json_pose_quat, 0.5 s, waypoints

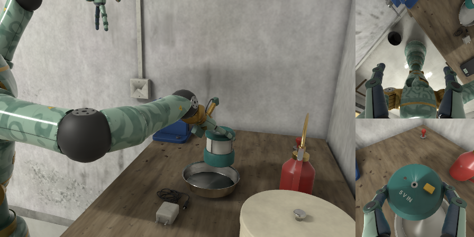R 575 -261 135, 77 19 -61, 24 -97 0, 74, tips 0 -42 97, 0 42 97. L 356 34 401, 0 0 -100, 0 -100 0, 83, tips 0 50 96, 0 -49 97. Camera 129 -837 416, 46 83 -31, 88 -48 1
{"right": {"position": [0.575, -0.261, 0.135], "rotation": [0.051, -0.892, -0.108, -0.436], "gripper": 0.074, "thumb": [0.000, -0.042, 0.097], "index": [0.000, 0.042, 0.097]}, "left": {"position": [0.356, 0.034, 0.401], "rotation": [0.001, -1.000, 0.000, 0.001], "gripper": 0.083, "thumb": [0.000, 0.050, 0.096], "index": [0.000, -0.049, 0.097]}}

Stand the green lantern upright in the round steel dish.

{"right": {"position": [0.533, -0.289, 0.134], "rotation": [0.067, -0.888, -0.138, -0.434], "gripper": 0.059, "thumb": [0.000, -0.027, 0.098], "index": [0.000, 0.015, 0.097]}, "left": {"position": [0.356, 0.035, 0.401]}}
